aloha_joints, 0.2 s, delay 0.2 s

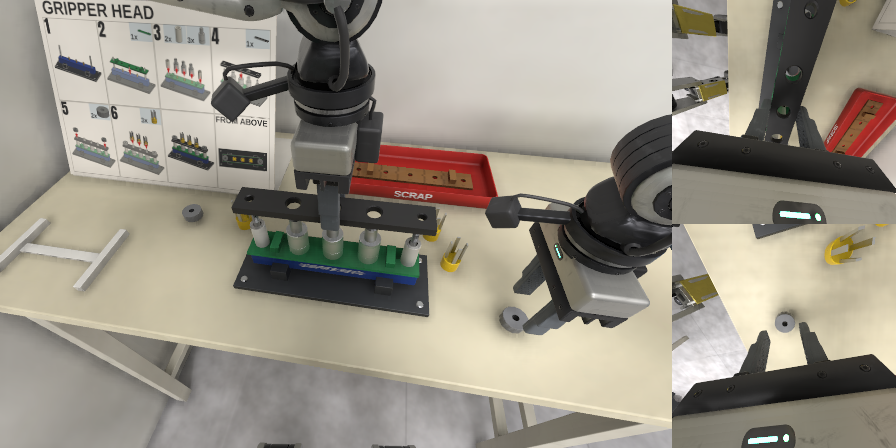R joints 93 70 -98 140 -93 86 -12, 288 -233 906, 0 0 -100, 99 -14 0, 42. L joints 117 16 -105 105 -66 77 -15, 365 7 997, 0 0 -100, 99 -14 0, 36. Torso joints 380. Base. Head 1 49. Camera 118 1 1250, 65 1 -76, 1 -100 0
[2.041, 0.282, -1.836, 1.838, -1.160, 1.341, -0.266, 0.32, 1.626, 1.226, -1.718, 2.438, -1.629, 1.493, -0.216, 0.38, 0.380, 0.000, 0.000, 0.000, 0.014, 0.857]

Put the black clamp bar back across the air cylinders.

[2.033, 0.280, -1.845, 1.838, -1.172, 1.339, -0.274, 0.00, 1.601, 1.218, -1.733, 2.429, -1.662, 1.476, -0.214, 0.38, 0.380, 0.000, 0.000, 0.000, 0.014, 0.857]
